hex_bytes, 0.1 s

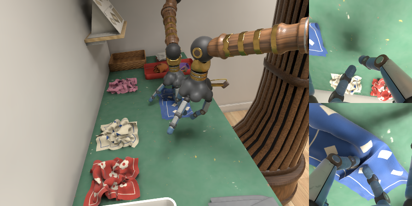R 61 619 1021, 0 100 -2, 8 -2 -100, 16, tips 0 -16 178, 144 0 159, 0 20 179, -146 0 157. L 99 495 686, -13 98 11, 75 17 -64, 17, tips 0 8 178, 146 0 157, 0 -29 179, -146 0 157. Base. Camera 644, -5 52 85, 99 10 0

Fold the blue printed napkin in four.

8008007AA800800800CB08007F38028008008007FE8117FF800800800800800800800800800E96800800800800800800800800800800800800800800800
